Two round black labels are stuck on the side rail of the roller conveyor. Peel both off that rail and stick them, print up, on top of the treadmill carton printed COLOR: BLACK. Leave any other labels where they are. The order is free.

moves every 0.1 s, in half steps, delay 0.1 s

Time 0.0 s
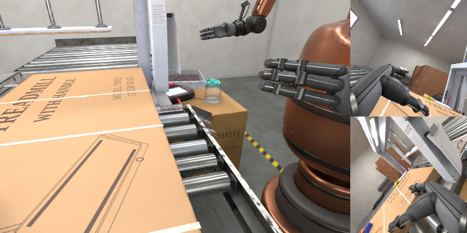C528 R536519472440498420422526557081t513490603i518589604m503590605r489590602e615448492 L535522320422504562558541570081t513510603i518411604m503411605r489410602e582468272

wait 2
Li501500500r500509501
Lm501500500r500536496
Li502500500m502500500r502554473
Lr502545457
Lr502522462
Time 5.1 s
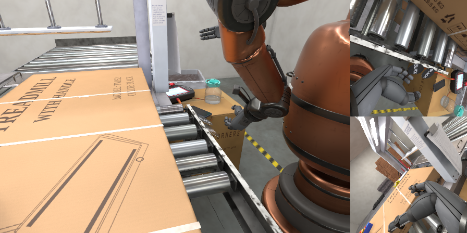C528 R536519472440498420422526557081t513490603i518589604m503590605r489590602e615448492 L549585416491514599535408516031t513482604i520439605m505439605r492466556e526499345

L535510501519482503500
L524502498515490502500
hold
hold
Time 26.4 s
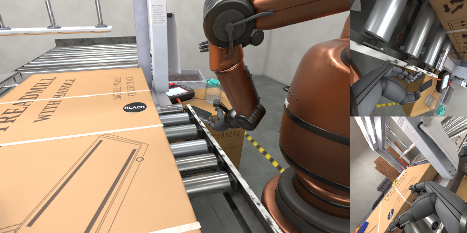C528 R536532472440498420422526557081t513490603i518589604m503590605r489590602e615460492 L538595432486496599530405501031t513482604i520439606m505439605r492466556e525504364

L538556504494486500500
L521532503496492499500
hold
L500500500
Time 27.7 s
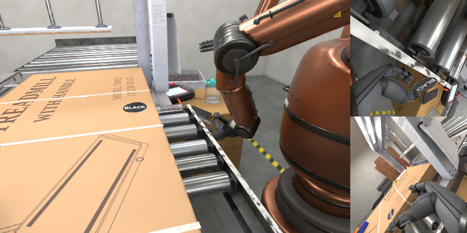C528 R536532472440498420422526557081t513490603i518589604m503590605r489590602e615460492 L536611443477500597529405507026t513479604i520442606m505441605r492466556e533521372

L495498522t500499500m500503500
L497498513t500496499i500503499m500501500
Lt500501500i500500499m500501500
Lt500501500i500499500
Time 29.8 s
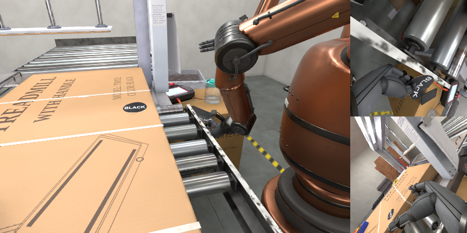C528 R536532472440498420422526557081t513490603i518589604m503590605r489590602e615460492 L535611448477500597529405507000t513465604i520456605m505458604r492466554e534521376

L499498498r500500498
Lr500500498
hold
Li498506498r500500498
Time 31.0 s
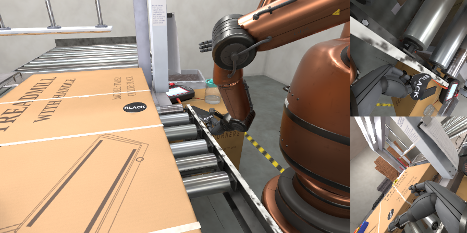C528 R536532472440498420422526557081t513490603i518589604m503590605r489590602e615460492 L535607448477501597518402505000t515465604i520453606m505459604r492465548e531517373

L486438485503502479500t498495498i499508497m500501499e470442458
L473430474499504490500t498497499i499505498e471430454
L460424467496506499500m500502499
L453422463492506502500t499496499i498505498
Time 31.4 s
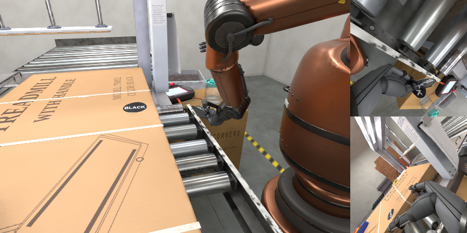C528 R536532472440498420422526557081t513490603i518589604m503590605r489590602e615460492 L532594444478502598502400502000t514463603i520456605m505460603r492464547e525505364

L451422461493506504500t499495498m500503499
L449420462493506506500i499506498
L448420460491506506500t498497499i499505498m500502499e502412454
L448422458491506506500
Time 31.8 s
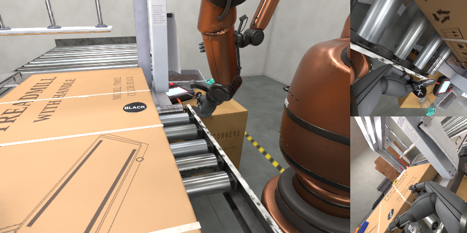C528 R536532472440498420422526557081t513490603i518589604m503590605r489590602e615460492 L521576436483507598505400508000t514463603i520456605m505460603r492464547e523483356

L445426457491508506500
L438438452490510509500i499504499
L430454446488510509500
L425470441485512512500
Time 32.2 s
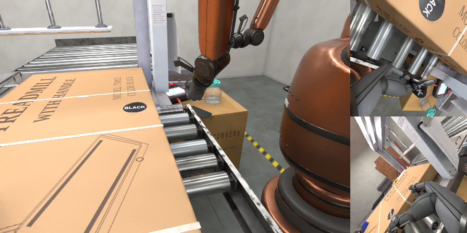C528 R536532472440498420422526557081t513490603i518589604m503590605r489590602e615460492 L509561426488514598511402515000t514464604i520456605m505460603r492464547e525466344

L422484438483514513500
L422490438483514513500
L419492437483512515500e511540431
L419492437483512515500e510532452
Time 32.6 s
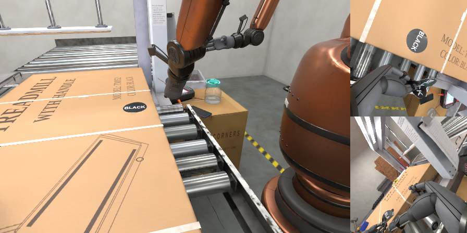C528 R536532472440498420422526557081t513490603i518589604m503590605r489590602e615460492 L492557413496525597522406526000t514464604i520457606m505461603r492464547e528469326

L422492438483514513500
L424492437483514513500
L422492438483512513500
L422490440483512513500
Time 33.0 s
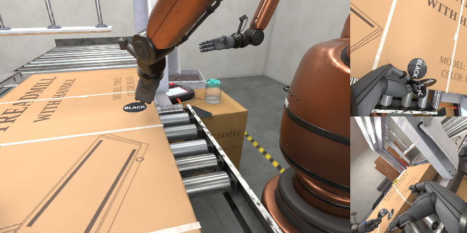C528 R536532472440498420422526557081t513490603i518589604m503590605r489590602e615460492 L475555398502538592535413535000t514464604i520457606m505461603r492464547e530476317

L423490442481512513500
L434492447485510512500
L450496459488508509500
L471496477493504506500
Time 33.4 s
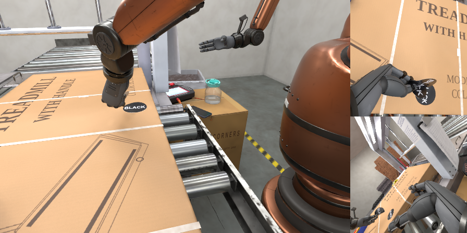C528 R536532472440498420422526557081t513490603i518589604m503590605r489590602e615460492 L459554385506550586547422542000t514464604i520457606m505461603r492464547e529482318

L490498494
hold
hold
L499512498
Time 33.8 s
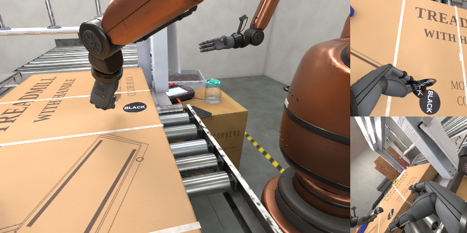C528 R536532472440498420422526557081t513490603i518589604m503590605r489590602e615460492 L455554382507553585549424543000t514464604i520457606m505461603r492464547e529483319

L499528496498500501500t497497499i499503499
L501538496492498502500t499499500i500501500m500501500
L501540496487496506500t500501500i500499500m500499500
L502522501479492508500t500503500i500497500m500496500
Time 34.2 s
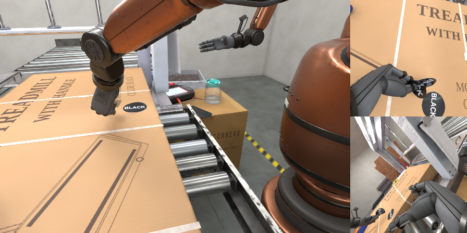C528 R536532472440498420422526557081t513490603i518589604m503590605r489590602e615460492 L454559381506555583549426545000t514464604i520456606m505461604r492464547e528486320

L506502507471486510500t499506500i500493500m500494500e488434549
L506492509468486513500t498518500i500487499m501483501r500501504e490420565
L506492509466486513500t498518500i500483499m500481501r500502505e494434570
L506496507468484511500t499511500i499484498m500479500r500502505e496450571
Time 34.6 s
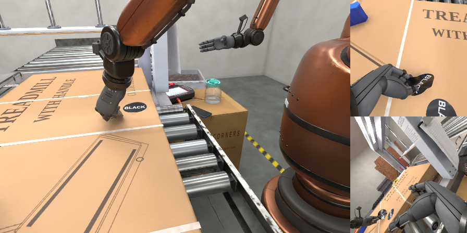C528 R536532472440498420422526557081t513490603i518589604m503590605r489590602e615460492 L455562382495570571550440563006t514471604i520449606m505453604r492465548e526474329

L504498507468484513500t500503500i498489498m499485500r500501504e497464573
L504498507468486513500m499490500r500500503
L504500509468486511500m500502501
L503502510468484511500i500501500m500507501
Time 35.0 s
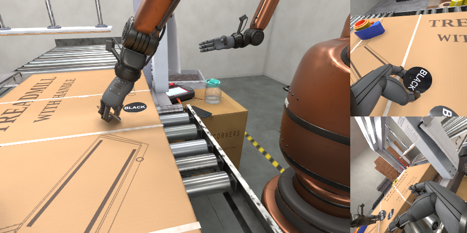C528 R536532472440498420422526557081t513490603i518589604m503590605r489590602e615460492 L456562383481584551546462580036t513481604i519434603m505432604r492466554e525466344

L502504508468486513500i500502501m500508501r500500501
L502506508468486513500i500504501m500505500
L502506508466486513500i500504502
L502508506468486513500i500504501
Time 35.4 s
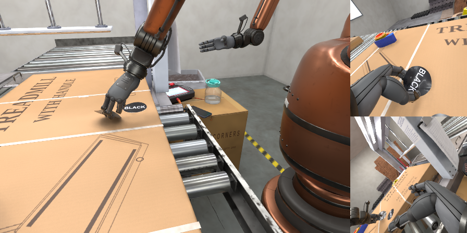C528 R536532472440498420422526557081t513490603i518589604m503590605r489590602e615460492 L456563384469591526539487591031t513481604i519435604m505439605r492466555e525468358

L501512504471486514500i501504501
L499518502477488514500
L497522503485492514500i501503500
L496518501492494510500i501502500
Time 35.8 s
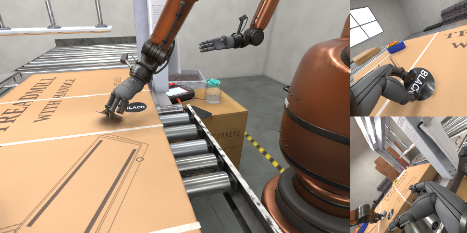C528 R536532472440498420422526557081t513490603i518589604m503590605r489590602e615460492 L455566384458591503529511595028t513481604i519440605m505440605r492466555e526476371

L498512501498498507500t500503500i501498500m500498500
L499506498499500504500
L498506494t499507500i500493500m500495500
L498506492t498508500i500493500
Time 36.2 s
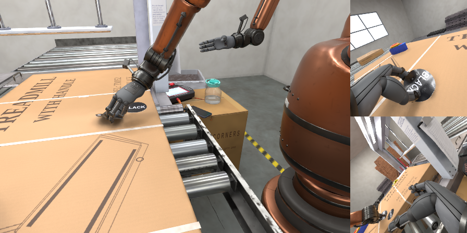C528 R536532472440498420422526557081t513490603i518589604m503590605r489590602e615460492 L455569384452588498526516595028t514480604i520441605m505439605r492466555e526481374

L498506492t498511501i500491500m500495500
L498504492t498511501i500492500
L498504492t498513500m500495500
L498506494499500498500t498512500i500498500
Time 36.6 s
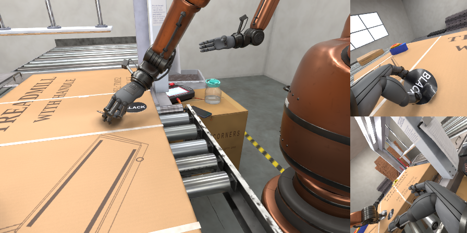C528 R536532472440498420422526557081t513490603i518589604m503590605r489590602e615460492 L454568383452588498526516595042t514486604i520431605m505433605r492466555e526480373

L499508496t498514499i500498500m500495500
L499506496t497513499
L499508496t497515499i500496500m500495500
L501508496t497513499
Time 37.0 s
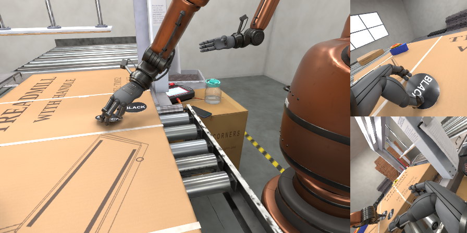C528 R536532472440498420422526557081t513490603i518589604m503590605r489590602e615460492 L454568381452588498526516595054t514494604i520428605m505428605r492466555e526480372

L501508498t497511499
hold
Lt496507498
L502508501t495505498
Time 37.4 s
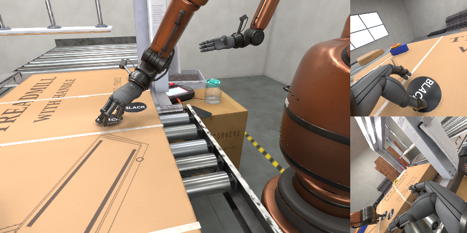C528 R536532472440498420422526557081t513490603i518589604m503590605r489590602e615460492 L453568380452588498526516595063t514501605i520425605m505425605r492466555e525480371

hold
Lt495503499
L499508498t495502499
L484506486t495501500
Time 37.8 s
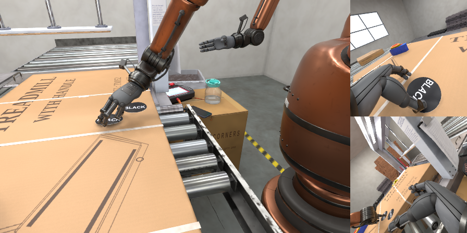C528 R536532472440498420422526557081t513490603i518589604m503590605r489590602e615460492 L453568380452588498526516595064t514502604i520425605m505425605r492466555e525480371

L466504472t495500500
L465506453t497496501
L473506451t499494500
L470506479t499493500
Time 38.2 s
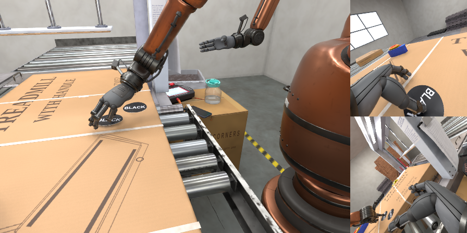C528 R536532472440498420422526557081t513490603i518589604m503590605r489590602e615460492 L448567375452588499526515595067t511505604i520425605m505425605r492466555e524481368

L467506517t499492500
L480506542t500494500
L499506552t501496501
L523504548
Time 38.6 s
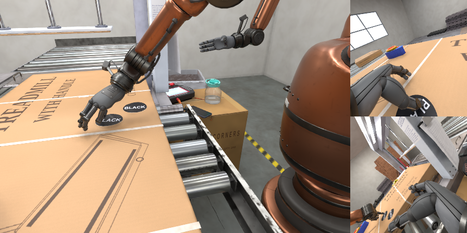C528 R536532472440498420422526557081t513490603i518589604m503590605r489590602e615460492 L442568376453588498526516595057t510495604i520425605m505425605r492466555e525488370

L540504535t501502501
L549504514t500504500
L552504493t499505500
L544504470t498505500
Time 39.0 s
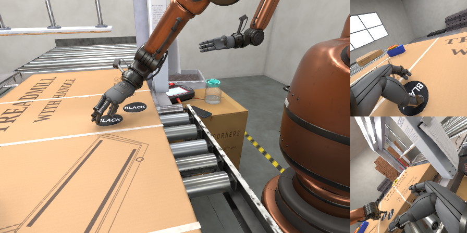C528 R536532472440498420422526557081t513490603i518589604m503590605r489590602e615460492 L449568384452588498526516595055t514492605i520425605m505425605r492466555e526484373

L528502456t497504500
L507502448t496503499
L484504448t495501499
L465504462
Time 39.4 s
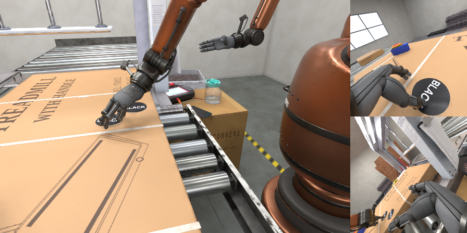C528 R536532472440498420422526557081t513490603i518589604m503590605r489590602e615460492 L455568376452588498526516595061t515499604i520425605m505425605r492466555e525477369

L456504474
L470504487t497498500
Lt498497500
hold
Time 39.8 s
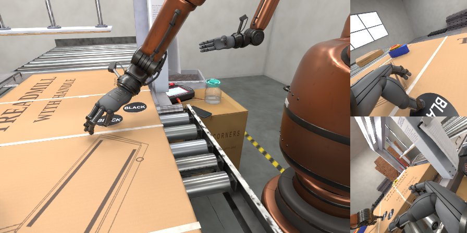C528 R536532472440498420422526557081t513490603i518589604m503590605r489590602e615460492 L447568370452588498526516595062t511499604i520425605m505425605r492466555e524480366

Lt499497501
L499502496t500502501i500494500m500494500
L497490490505504497500t500510499i500487499m500486500
L493472483515508494500t501512498
L491456475523512492500
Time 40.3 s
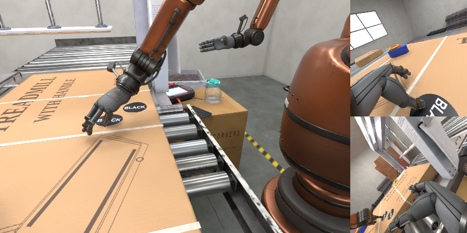C528 R536532472440498420422526557081t513490603i518589604m503590605r489590602e615460492 L447567369453588501527514595070t511501604i520419605m505419605r492466555e524479364

L493450473529514490500t502505500i500497500m500497500
L492450471530516488500
L490456471530516488500
L490460470530516488500
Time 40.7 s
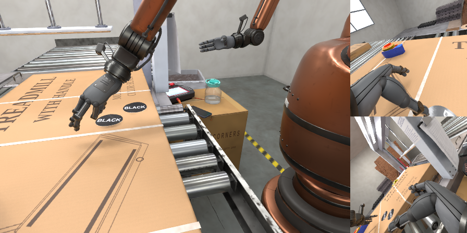C528 R536532472440498420422526557081t513490603i518589604m503590605r489590602e615460492 L445557364461589523537493593081t513511603i520411604m505410605r492466555e525465350

L490460470530516490500
L490460470530516490500
L488462472529514490500
L490468476525512491500
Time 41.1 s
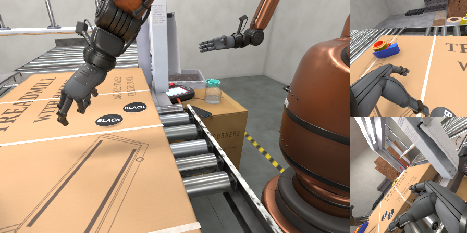C528 R536532472440498420422526557081t513490603i518589604m503590605r489590602e615460492 L443548359472584547546469583081t513511603i520411604m505410605r492466555e529460335

L493474481519512493500
L497486490511508495500
hold
L500500500500500500500
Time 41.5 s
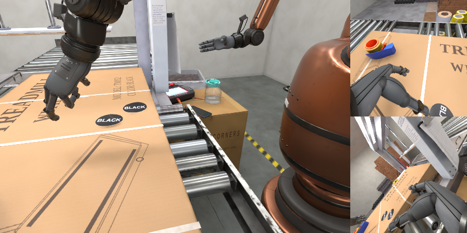C528 R536532472440498420422526557081t513490603i518589604m503590605r489590602e615460492 L442542355480577560551455574081t513511603i520411604m505410605r492466555e531462324

hold
hold
hold
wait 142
L512508524490498503500t500490501i499508501m500507500
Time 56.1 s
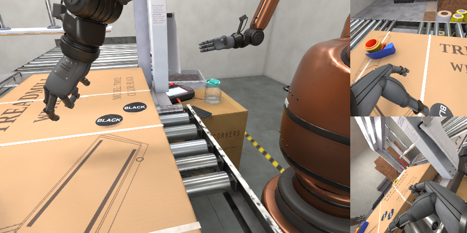C528 R536532472440498420422526557081t513490603i518589604m503590605r489590602e615460492 L442542355480577560551455574081t513511603i520411604m505410605r492466555e531463324

L526520551483496505500i499513501m500512500
L534526576475494507500t500491501i500509501m500512500
L540532589467492509500t500493500i500504500m500505500
L543534594465490509500t500497500i500499500m500500499
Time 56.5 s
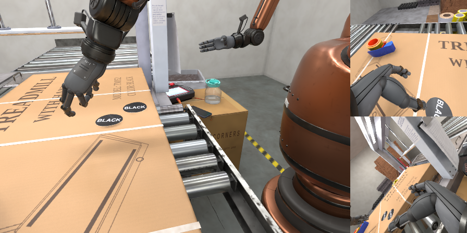C528 R536532472440498420422526557081t513490603i518589604m503590605r489590602e615460492 L446546365477583550550466580067t513501604i520422606m505421605r492466555e529458335

L543534594466490511500t500493501i500503500m500501500r500500499
L543536594466490511500t500499500i500502500m500503500r499500500
L543538594468490511500t500495500i500501500m500503500r500500499
L542538588469492508500t500492500i500502500m500504500r500500498
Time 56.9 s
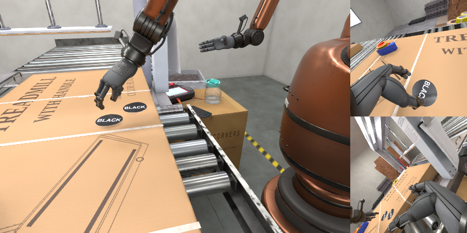C528 R536532472440498420422526557081t513490603i518589604m503590605r489590602e615460492 L456555385467591525545492589060t513496605i520424606m505423605r492466555e527460360

L539536579471492508500t500501500i500500499m500501500r500500501
L532532558479494506500r500500501
L521526534488498503500i500499500m500499500
L514524515494498502500
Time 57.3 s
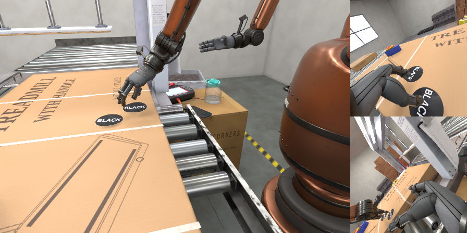C528 R536532472440498420422526557081t513490603i518589604m503590605r489590602e615460492 L464563401461592504540513591056t513494605i520425605m505425605r491466555e530473380

L512524505
L509520502
L507514502
L512508507
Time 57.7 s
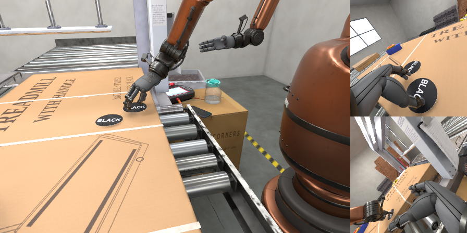C528 R536532472440498420422526557081t513490603i518589604m503590605r489590602e615460492 L466568403461592501539516591059t513496605i520424605m505425605r492466555e530477384

L514508513t499502500
L504508515t497504500
L492506519t496506499
L484506517t496507499
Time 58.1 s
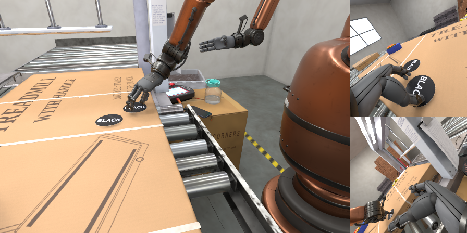C528 R536532472440498420422526557081t513490603i518589604m503590605r489590602e615460492 L468568405460592501539515591055t515492605i520424605m505425605r492466555e531478385

L478508512t498509499
L492508500t499508500
L508510492t501507500
L511508493
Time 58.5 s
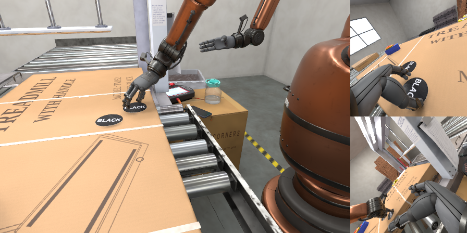C528 R536532472440498420422526557081t513490603i518589604m503590605r489590602e615460492 L465568407461592502539515591059t512496604i520424605m505425605r492466555e531480386

hold
hold
L500490494505504497500t495511499i500494500m500493500
L496474486514508490500t494520495i500487499m500486500
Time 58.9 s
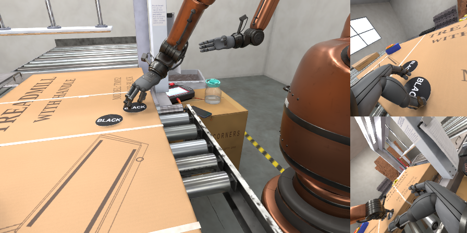C528 R536532472440498420422526557081t513490603i518589604m503590605r489590602e615460492 L466568406460592502539515591061t516498604i520424605m505425605r492466555e531479385

L488456478522510488500t498513497m500487500
L487450473525512485500t501503500
L487450473527512485500
L487456473529512484500
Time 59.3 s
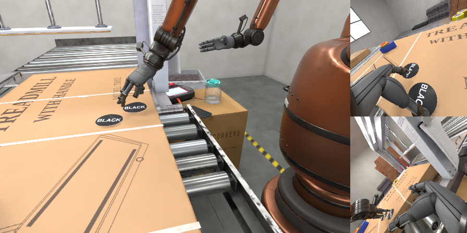C528 R536532472440498420422526557081t513490603i518589604m503590605r489590602e615460492 L464560403469593518546498589081t511514602i520411604m505411605r492466555e528467374

L487460473529512484500t501498501
L486460471529512484500
L487460473529512484500
L487462473529512486500
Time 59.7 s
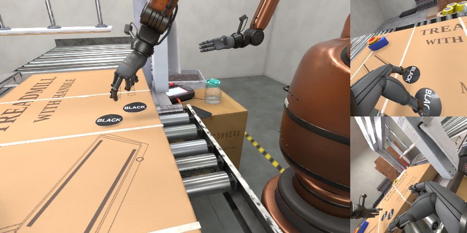C528 R536532472440498420422526557081t513490603i518589604m503590605r489590602e615460492 L461551397482590540552474581081t513511603i520411604m505411605r492466555e528458357

L488468476524510488500
L491474482518508491500
L496486491511504495500
hold
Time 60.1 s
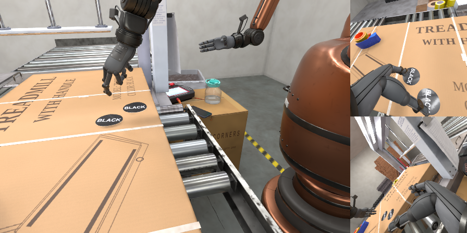C528 R536532472440498420422526557081t513490603i518589604m503590605r489590602e615460492 L459543393494582557555455570081t513511603i520411604m505411605r492466555e529456343

hold
L500500500
hold
hold
